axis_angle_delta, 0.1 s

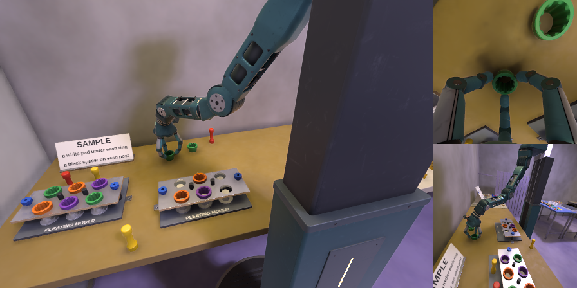R 477 332 36, 0 0 -100, -92 -39 0, 50, tips 0 -33 152, 29 17 153, -29 16 153. Base. Camera -341 284 511, 85 -18 -49, -23 -97 -3

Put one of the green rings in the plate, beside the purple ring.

position: 0.0 0.0 -0.3; rotation: 0.09 -0.94 -0.33 0.1; gripper: 3.1; thumb: 0.0 0.4 0.0; index: -0.4 -0.3 0.0; middle: 0.4 -0.2 0.0
